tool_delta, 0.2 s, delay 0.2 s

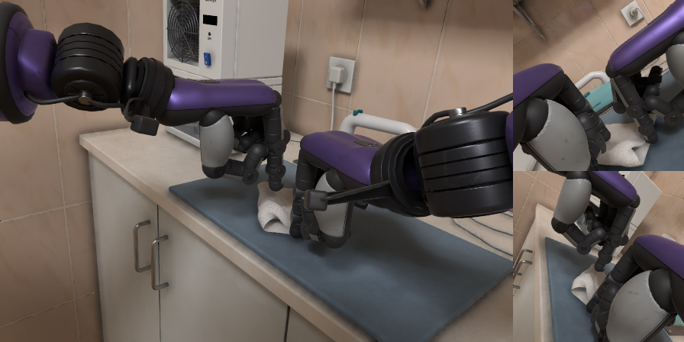R 94 331 604, -18 91 38, -19 -41 89, 0, tips 37 77 141, 30 82 217, 11 76 130, -17 70 116, -39 68 105. L 45 280 671, 43 87 21, -72 48 -49, 0, tips 36 -77 140, 30 -84 218, 11 -76 130, -18 -70 116, -39 -68 105. Camera 1204, 3 37 93, 100 -7 0

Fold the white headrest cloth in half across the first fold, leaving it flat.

R499505500t501500500i500502501r500500501l500500500 L519513508499500500501t500500500i499500500m500500500r500500500l500500500
